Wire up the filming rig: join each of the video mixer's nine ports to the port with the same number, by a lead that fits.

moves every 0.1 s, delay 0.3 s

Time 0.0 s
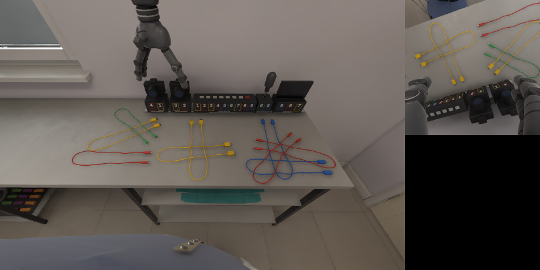C548 R462573385499600500407499536152t500408677i515590678m485590678e556471328 E521548

R500499499
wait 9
R499497499
R499491499e500494501
R500483498e500485501
R500476498e500479501
R500472498e499478500
R499475499e499480500
R499479499e499482501
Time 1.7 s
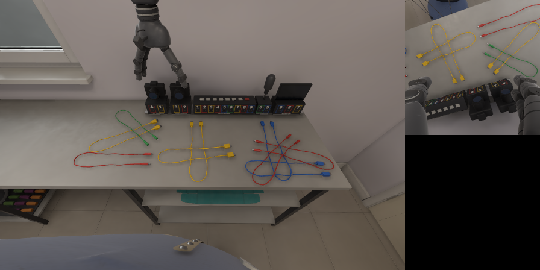C548 R462572385499600500407499536152t500408677i515590678m485590678e556471328 E521548

R500480499e500482502
R500477499e500480501
R500477499e500480501
R499479499e500481501
R500480499e500481502
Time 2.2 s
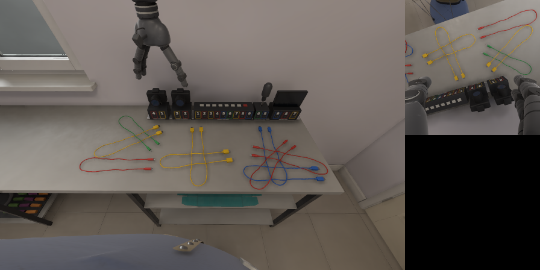C548 R462571385499600500407499536152t500408677i515590678m485590678e556471327 E521548

R500483499e501483503
R500490499e501490503
hold
hold
hold
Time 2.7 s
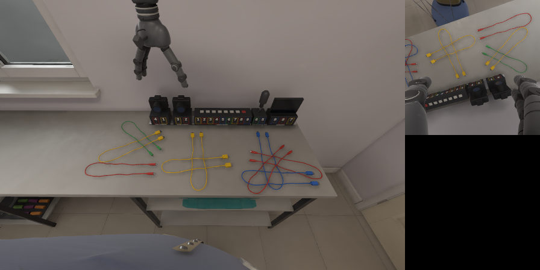C548 R462573385499600500407499536152t500408677i515590678m485590678e556471328 E521548

hold
R501499498t500501500i500499500m500499500
R512503500t500509500i500491500m500491500e506492495
R525507503t500512500i500488500m500488500e516490493
R537509505t500511500i500489500m500489500e528497497
R545512507t500509499i500490499m500490499e536504500
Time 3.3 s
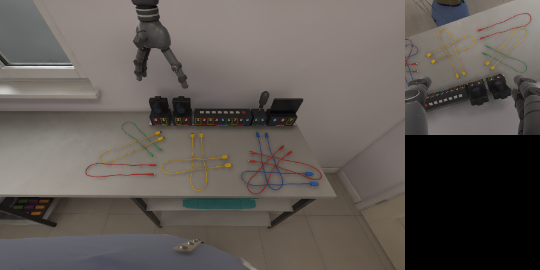C548 R462573385499600500407499536152t500409677i515589678m485589678e557470327 E521548

R549514507t500507500i500489500m500489500
R548514506t500506500i500489500m500489500
R548514507t500506500i500489500m500489500
R548514507t500507500i500489500m500489500e534506497
R547514507t500507500i500489500m500489500
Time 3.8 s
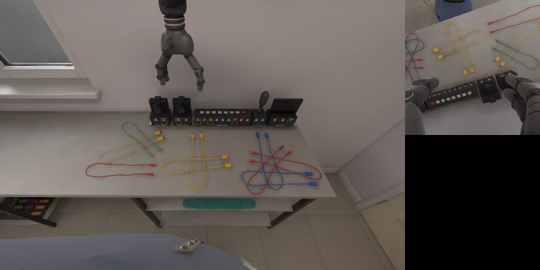C548 R484580389499600500407499536123t500425677i515570678m485570678e575470326 E521548

R548514507t500508500i500489500m500489500
R547514507500500499500t500508500i500488500m500488500
R548514508t500509499i500488496m500488496e529507495
R548514508t500509500i500488491m500488491e527507494
R547514507t500509500i500488485m500488485e528509494
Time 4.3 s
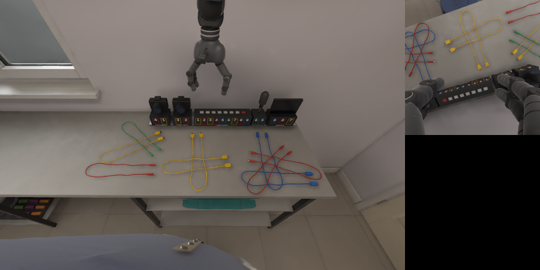C548 R510589393499600500407499536096t500436677i515554678m485554678e594474323 E521548

R546514507t500509500i500488486m500488486e527510495
R547515507t500511493i500489490m500489490e528512496
R547515507t500512489i500490496m500490496e530518497
R548514507t500512485i500491499m500491499
R547514508t500512488i500495500m500495500
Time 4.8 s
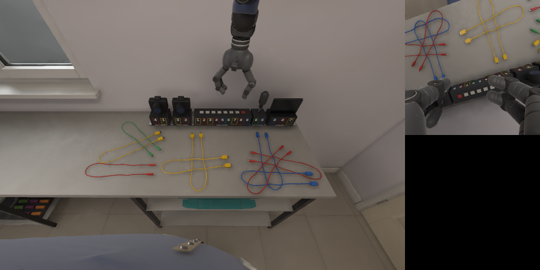C548 R536597398499600500407499536062t500449677i515534663m485534663e610478319 E521548

R547514508t500509492i500495500m500495500
R546514507t500507497i500496500m500496500e518510495
R543513507t500505499i500496500m500496500
R538511506t500505500
R530508504t500507500
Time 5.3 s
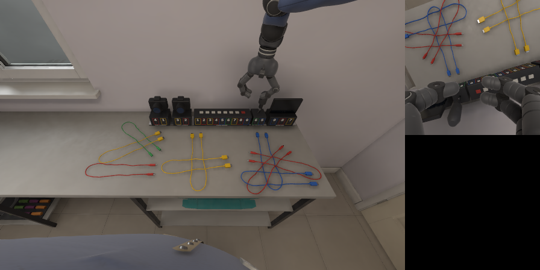C548 R562605402499600500407499536033t500468659i515524660m485524660e624485315 E521548

R516504502
Rt500500499
Rt500501499i500498499m500498499
Rt500502500i500500499m500500499
R499499499500500499500t500503499i500498499m500498499
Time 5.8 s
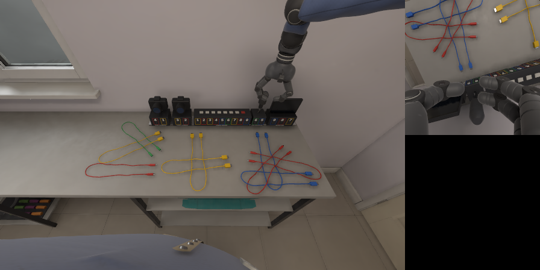C548 R578611405499600500407499536022t500476659i515520660m485520660e629488313 E521548

Rt500502500i500501500m500501500
Ri500501501m500501501 B497502504
Rt500500501 B489507516
B479513532
B468519548
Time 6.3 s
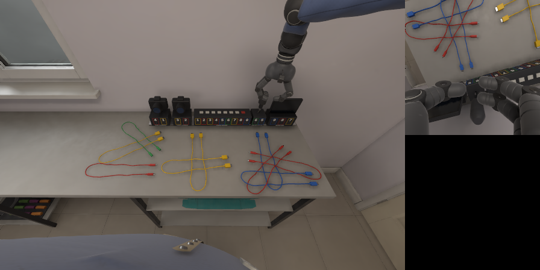C548 R578611405500600500407500536019t500478658i515519659m485519659e629488314 E521548

B459524559
R496497498 B454527566
B454527567
B457526564
B463522555
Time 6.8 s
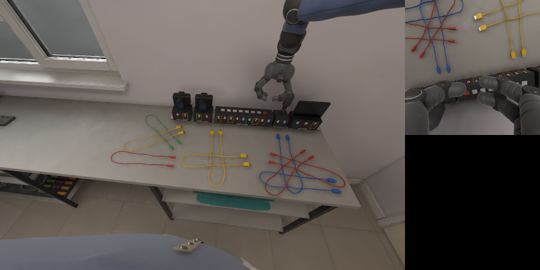C548 R577610404500600500407500536020t500478659i515520660m485520660e623488314 E521548

B471517544
B482511527
hold
hold
hold
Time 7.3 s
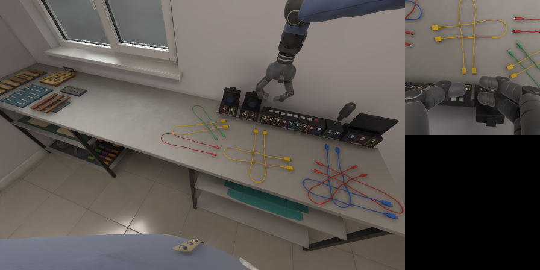C548 R579610405501600500407501536020t500478659i515520660m485520660e629488315 E521548

hold
hold
hold
hold
hold
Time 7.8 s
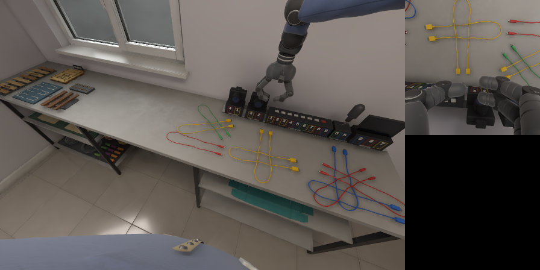C548 R578611405500600500407500536020t500478659i515520660m485520660e629488313 E521548

hold
E488500
R498498499 E461500
E427501
E397501
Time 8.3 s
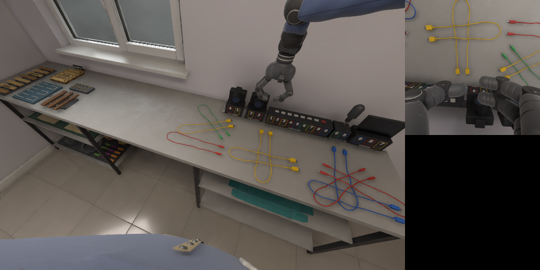C548 R578610405500600500407500536020t500478659i515520660m485520660e629488314 E521548

E382501
E386501
E409501
E445501
hold
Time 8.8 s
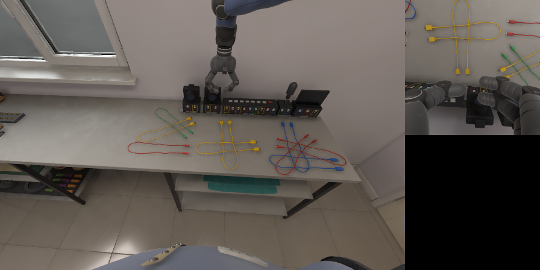C549 R496610422500600500400500493020t500478659i515520660m485520660e582488361 E496549

hold
hold
hold
hold
hold
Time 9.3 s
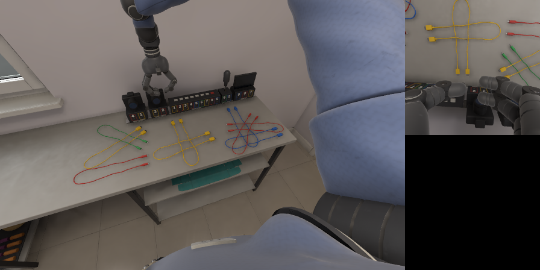C549 R449610415500600500405500468020t500478659i515520660m485520660e546488377 E481549

R503511503501500501500t500498500i500502500m500502500
R507524508502499501500
R512536513502498502500
R513542515503498503500e512527513
R514546516503499503500e513528512
R514546515503499503500e513530512
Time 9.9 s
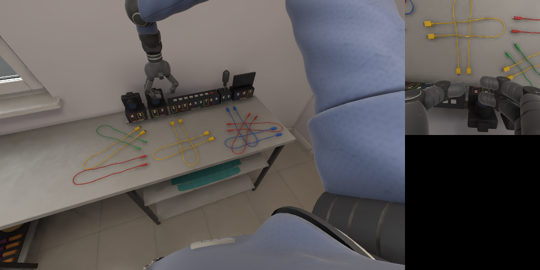C549 R452619419498600502406499467023t500476659i515522660m485522660e549494380 E481549

R514546515503498503500e519542515
R515547516504498504500e522549516
R516547517504498504500
R514544516503498503500
R511538513503499503500
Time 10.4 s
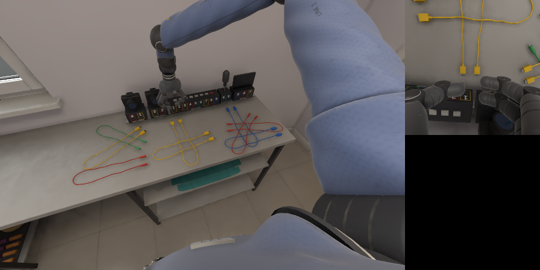C549 R459645428493600506407496464024t500476659i515522660m485522660e558512387 E481549

R508528510503499502500
R505515505
R501504501501500501500
hold
hold
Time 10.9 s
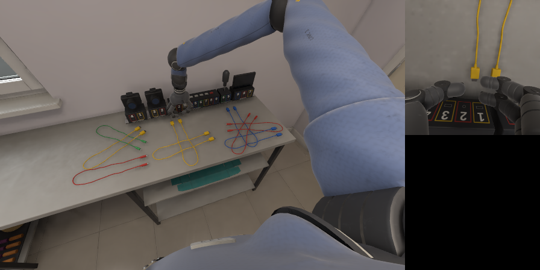C549 R465663435489599510408494462024t500476659i515522660m485522660e563525390 E481549

hold
hold
R499497498
R498497497
hold
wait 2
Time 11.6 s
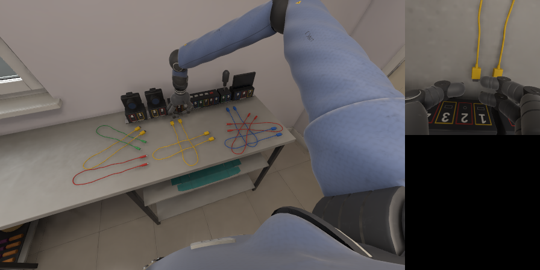C549 R465663435488599510408493462024t500476659i515522660m485522660e563525390 E481549

R498511492500499500500e494508502
R498523486e493514503
R498526487500499500500
R498520492
R499515496
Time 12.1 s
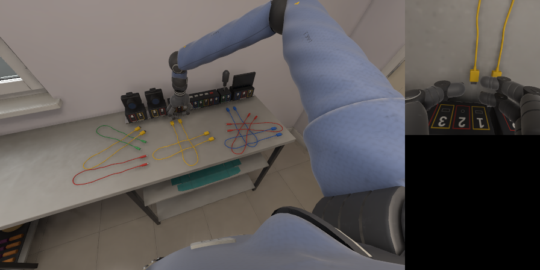C549 R464668432488599510408493461024t500476659i515522660m485522660e562527390 E481549

R500512498
hold
R499501498
hold
Rm500501500
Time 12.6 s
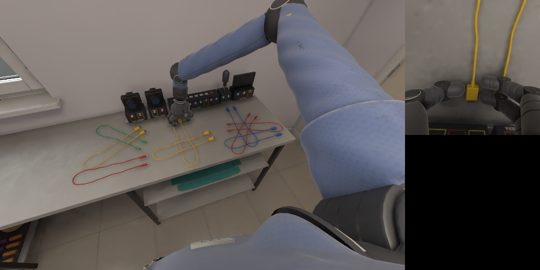C549 R464676431488599510408493461024t500476658i515522660m485522660e561533391 E481549

Rt500505500i500497500m500496500
R500500499i500496500m500495500
R500499499
Rt500498500i500496500m500501500
Ri500496501m500501500
Ri500496501
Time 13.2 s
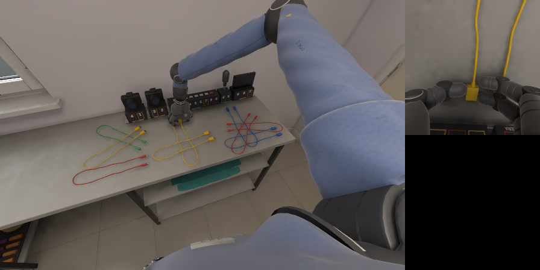C549 R464676431488599510408493461017t500480658i515519659m485519660e561533391 E481549

Ri500496501
Ri500496500
Ri500495500
Ri500496500
Ri500496501
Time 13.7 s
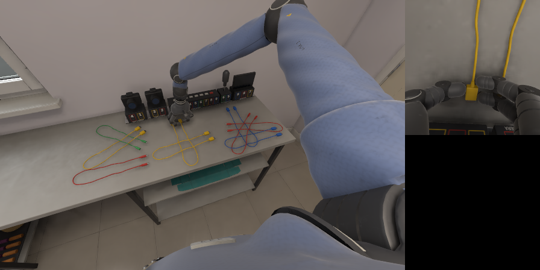C549 R464676431488599510408493461017t500477658i515513659m485520660e561533391 E481549

Ri500496501
Ri500499501
R500497499t500504499i500499499m500497499
R500494499t500507498i500497498m500495498
R503487499t500509497i500495497m500493497
